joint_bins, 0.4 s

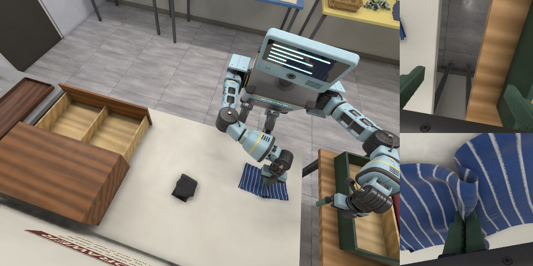R joints 129 0 -94 74 81 -83 76, 582 66 18, 25 0 -97, 1 100 0, 3. L joints 141 39 -97 65 -80 97 -157, 640 329 125, 1 -1 -100, 5 100 -1, 110. Torso joints 276. Base. Camera 953 -218 969, -49 -12 -86, -31 95 5

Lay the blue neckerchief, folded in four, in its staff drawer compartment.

133 128 132 128 131 123 126 0 128 128 128 128 128 128 128 255 128 128 128 128
